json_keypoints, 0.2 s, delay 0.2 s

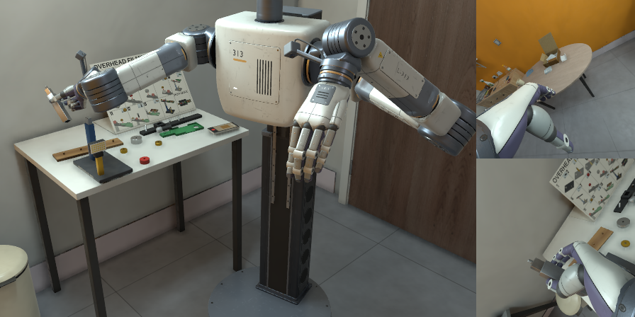R 218 -733 243, 51 -78 -36, -84 -35 -42, 24, tips 15 27 124, 23 66 125, 5 66 125, -10 43 56, -22 42 50. L 520 347 433, 0 0 -100, -100 0 0, 96, tips 15 12 123, 21 -106 124, 4 -106 125, -13 -107 122, -28 -104 102. Base. Camera 1275 678 841, -76 -48 -45, -54 84 0
{"right": {"points": [156.6, -639.6, 286.3, 236.0, -725.7, 252.4, 199.2, -741.1, 233.8], "thumb": [15.2, 26.5, 124.0], "index": [22.6, 65.6, 125.0], "middle": [5.4, 65.6, 124.9], "ring": [-9.9, 43.0, 55.8], "little": [-21.8, 41.8, 50.5]}, "left": {"points": [520.4, 347.1, 553.2, 462.3, 347.1, 433.2, 578.3, 347.2, 433.1], "thumb": [15.1, 12.0, 123.1], "index": [21.1, -105.7, 124.2], "middle": [4.0, -106.2, 125.3], "ring": [-12.5, -106.9, 121.5], "little": [-28.1, -104.4, 102.2]}, "base": [0.0, 0.0, 0.000]}

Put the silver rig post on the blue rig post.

{"right": {"points": [112.4, -619.6, 274.8, 209.8, -690.9, 280.8, 190.8, -711.6, 273.0], "thumb": [18.0, 55.5, 113.4], "index": [21.7, 51.1, 120.5], "middle": [5.6, 51.6, 118.6], "ring": [-10.0, 43.3, 55.7], "little": [-21.5, 41.9, 50.4]}, "left": {"points": [519.6, 347.2, 552.9, 461.6, 347.1, 432.9, 577.6, 347.2, 432.9]}, "base": [0.1, 0.1, 0.000]}
